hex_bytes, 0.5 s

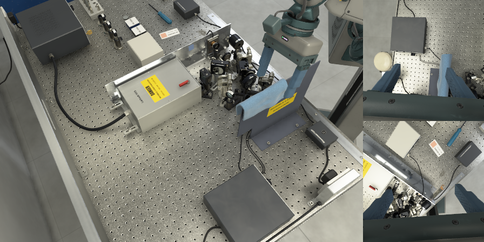R -85 544 944, 0 100 0, 24 0 97, 110. L 174 544 434, -21 93 -31, -51 17 84, 80. Camera 925, -6 85 53, 100 7 0

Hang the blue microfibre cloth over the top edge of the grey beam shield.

8007FF8008008008000008447E47C88177FE80945B
